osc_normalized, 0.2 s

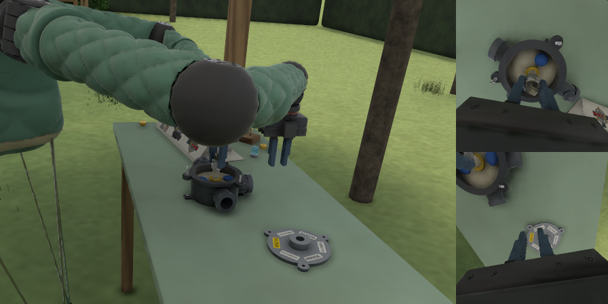R 567 -520 181, 0 0 -100, 94 -33 0, 23. L 526 -324 112, 0 0 -100, 0 100 0, 30. Base. Camera -204 -1248 596, 60 72 -36, 79 -61 9

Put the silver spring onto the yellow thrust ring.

[0.000, 0.000, 0.000, 0.000, 0.000, 0.000, 0.59, 0.000, 0.002, -0.112, 0.000, 0.000, 0.000, 1.00, 0.000, 0.000, 0.000]
